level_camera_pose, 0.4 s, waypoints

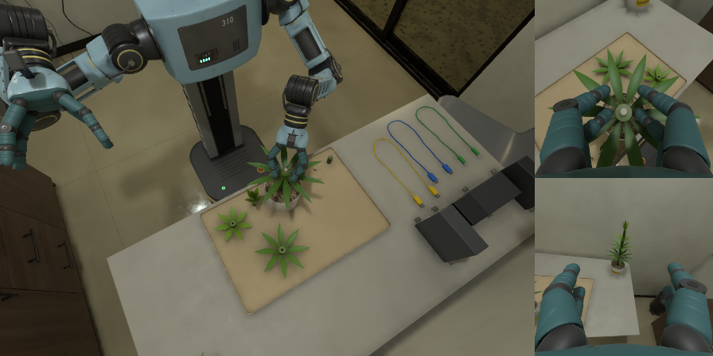R -336 403 235, 36 34 -87, -88 -19 -44, 112, tips 19 -66 131, 19 66 131, -19 66 131, -19 -66 131. L 57 695 335, -16 75 -65, -97 0 23, 34, tips 19 25 131, 19 -25 131, -19 -24 131, -19 23 130. Base. Camera 908, 1 91 42, 100 -1 0
R416601309536534413412481456112t500500500i500500500m500500500r500500500 L514674334484575435403500523034t500500500i500500500m500500500r500500500 B500500500

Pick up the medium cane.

L521668345481574435404499527034m500499500r500502501
